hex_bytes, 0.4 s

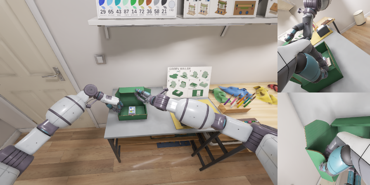R -13 523 586, -75 -16 64, -1 97 22, 0, tips 22 47 153, 29 66 155, 6 64 153. L -164 636 490, 22 98 2, -97 22 -5, 0, tips 21 -50 153, 31 -64 154, 6 -62 152. Base. Camera 1524, 0 67 74, 100 0 0

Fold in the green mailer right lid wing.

8128A283CAA07FC56EFFF8008008008047F47F77FB81780A800800800800800800FFF800800800800800800800800800800800800
